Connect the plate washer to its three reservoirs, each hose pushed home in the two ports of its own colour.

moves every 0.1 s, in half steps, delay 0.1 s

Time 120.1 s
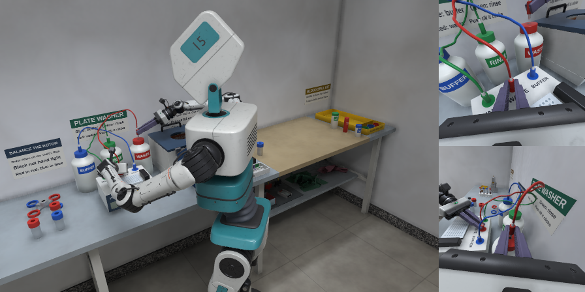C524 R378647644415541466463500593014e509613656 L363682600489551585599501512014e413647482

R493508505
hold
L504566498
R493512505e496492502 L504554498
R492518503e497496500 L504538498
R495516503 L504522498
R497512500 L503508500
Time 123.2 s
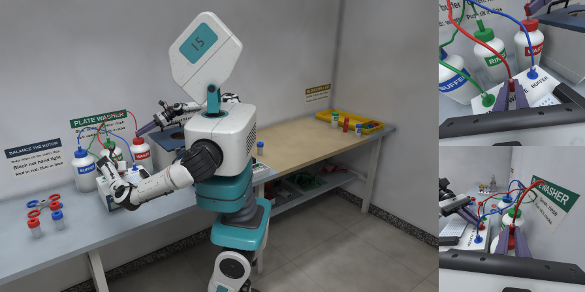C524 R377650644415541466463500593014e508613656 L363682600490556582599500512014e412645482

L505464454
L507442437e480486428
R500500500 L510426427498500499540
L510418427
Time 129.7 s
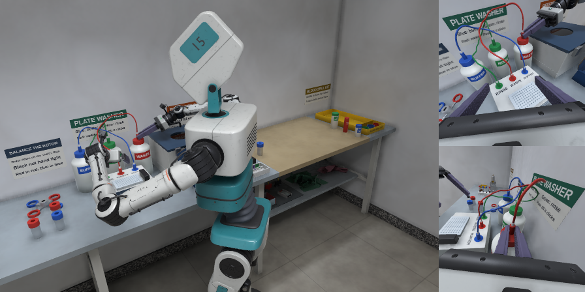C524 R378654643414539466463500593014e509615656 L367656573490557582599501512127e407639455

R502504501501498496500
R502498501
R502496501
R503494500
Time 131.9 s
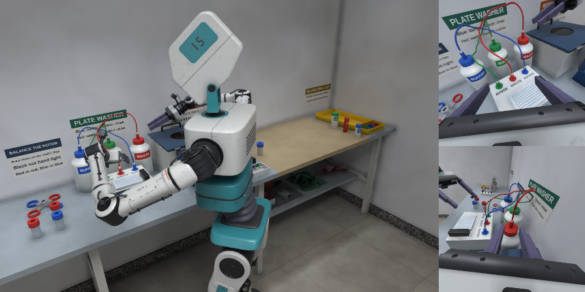C524 R396641651415541467463499593044e526608655 L367656573490557581599500512127e407639455

R541472517499500502540
R522488508499500502540
R506496502500498500523
hold
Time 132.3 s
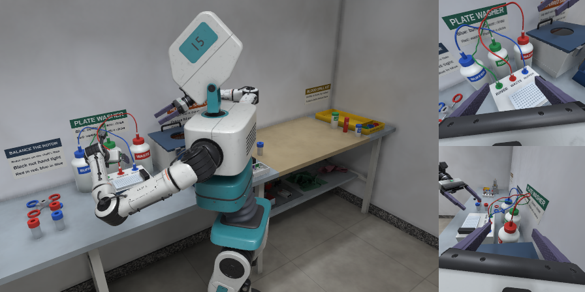C524 R406633654415540466463500593124e535605653 L367656573490557581599500512127e407639455

R498502499500500500500
hold
hold
hold
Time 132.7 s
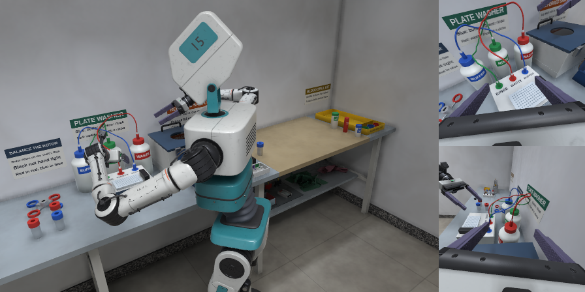C524 R406633654415541466463500593128e534605653 L367656573490557581599500512127e407639455

R499500502
hold
hold
hold
hold
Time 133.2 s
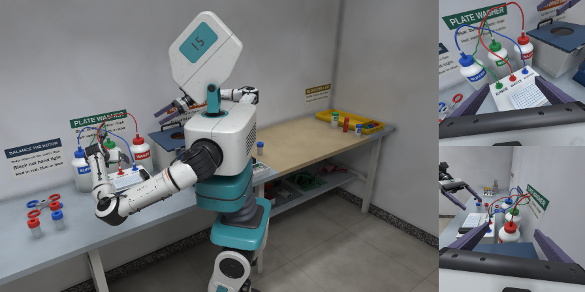C524 R406633654415541466463500593128e534605653 L367656573490557581599500512127e407639455

hold
hold
hold
hold
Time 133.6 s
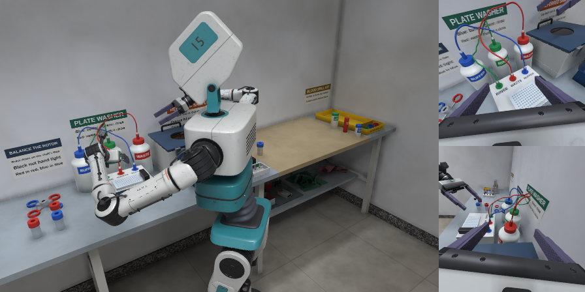C524 R406633654415541466463500593128e534605653 L367656573490557581599500512127e407639455

hold
hold
hold
hold
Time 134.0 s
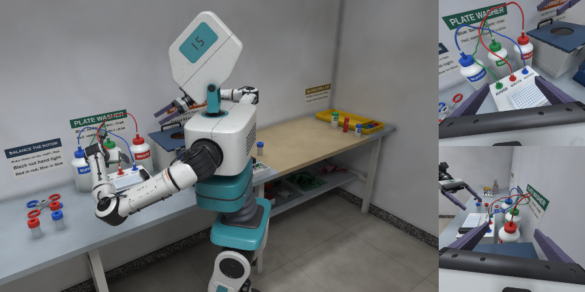C524 R406633654415541466463500593128e534605653 L367656573490557581599500512127e407639455

done
